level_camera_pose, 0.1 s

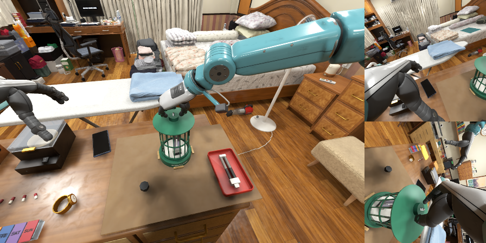R -30 306 379, -5 90 43, -99 2 -15, 23, tips 15 20 124, 15 72 125, 6 44 64. L -304 234 280, 37 92 14, 34 0 -94, 96, tips 14 27 114, 21 -121 115, 4 -122 116. Base. Head -17 42. Camera 536, 0 67 75, 100 0 0
R493577345495590543401502485023t500500500i500500500m500500500 L424559320537592514534500406096t500500500i500500500m500500500 B500500500 E500500

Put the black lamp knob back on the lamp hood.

R493571345496590543401502486039t500489500i500512500m500499507 Lt501500500i500501500
